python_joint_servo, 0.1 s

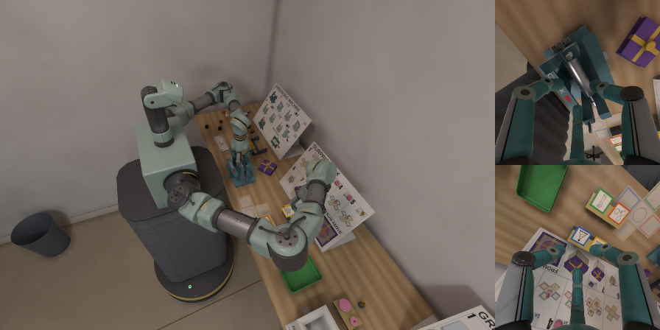R joints 119 58 -112 105 -109 108 100, 463 -339 220, 0 0 -100, 0 100 0, 44, tips 0 -30 146, 26 15 147, -26 15 147. L joints 89 30 -88 130 -127 112 64, 360 95 126, 1 0 -100, 100 1 1, 48, tips 0 30 146, 28 -16 146, -29 -16 146. Torso joints 385. Base. Camera 40 -667 1008, 29 60 -75, 92 -39 4
right.servo_j([2.081, 1.004, -1.961, 1.828, -1.908, 1.882, 1.738])
right.gripper.move(0.044)
right.move_thumb(0.000, -0.030, 0.146)
right.move_index(0.026, 0.015, 0.147)
right.move_middle(-0.026, 0.015, 0.147)
left.servo_j([1.559, 0.526, -1.539, 2.267, -2.208, 1.953, 1.109])
left.gripper.move(0.048)
left.move_thumb(0.000, 0.030, 0.146)
left.move_index(0.028, -0.016, 0.146)
left.move_middle(-0.029, -0.016, 0.146)
torso.move(0.385)
base.move(0.000, 0.000, 0.000)

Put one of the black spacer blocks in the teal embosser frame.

right.servo_j([2.081, 1.003, -1.961, 1.828, -1.908, 1.882, 1.739])
left.servo_j([1.674, 0.579, -1.451, 2.278, -2.075, 2.027, 1.075])
left.gripper.move(0.041)
left.move_thumb(0.000, 0.028, 0.146)
left.move_index(0.024, -0.014, 0.146)
left.move_middle(-0.025, -0.014, 0.146)
